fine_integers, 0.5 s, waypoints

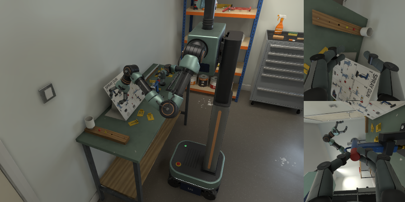R 415 -98 167, 1 100 0, -4 0 -100, 15, tips 0 -17 145, 12 14 145, -12 17 146. L 512 391 263, 48 17 -86, 85 15 50, 45, tips 0 32 145, 12 -31 146, -12 -31 146. Base. Camera -146 1271 979, 34 -75 -57, -92 -40 -3
41525,-9801,16672,-15731,370,214,1531,0,-1676,14458,1151,1412,14538,-1152,1718,14606,51186,39124,26266,17770,21588,6500,4529,0,3169,14486,1152,-3070,14633,-1151,-3071,14613,0,0,0

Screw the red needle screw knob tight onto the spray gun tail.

41417,-9897,16439,-13763,9073,8894,8,0,226,13557,1151,182,14061,-1151,75,14000,51110,39111,26313,17770,21587,6505,4536,0,3128,14483,1151,-3113,14634,-1152,-3042,14601,-11,-3,-1
